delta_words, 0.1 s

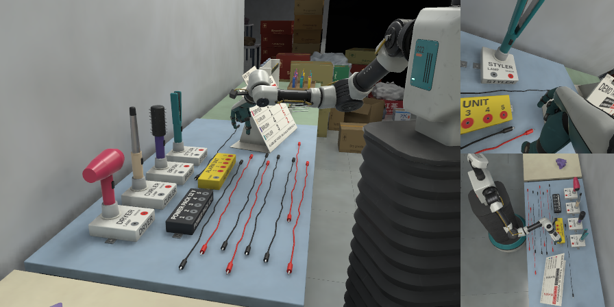R 43 433 1473, 6 100 4, -56 0 83, 48, tips 15 3 124, 16 88 123, 6 43 74, -10 40 66, -21 39 60. Base. Camera 1379, 0 34 94, 100 0 0

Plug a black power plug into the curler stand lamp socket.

R right 1 down 8 near 1 tipright 1 close 15t501512485i500489484m500500500r500500500l500500500 B500500500
